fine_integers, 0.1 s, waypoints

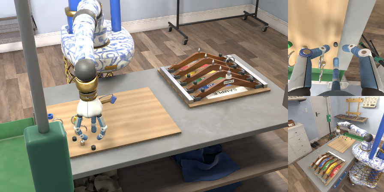R 702 -160 79, 3 0 -100, 93 -36 3, 39, tips 0 -28 146, 24 14 146, -24 14 147. Base. Camera 1873 -360 921, -82 28 -51, 33 94 -2
70240,-16047,7868,25733,17720,423,3937,0,-2766,14641,2387,1397,14627,-2405,1381,14658,0,0,0

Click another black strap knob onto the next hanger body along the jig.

70386,-16271,5258,25705,17735,433,2988,0,-2266,14641,1987,1197,14627,-2005,1181,14658,-7,-75,-1
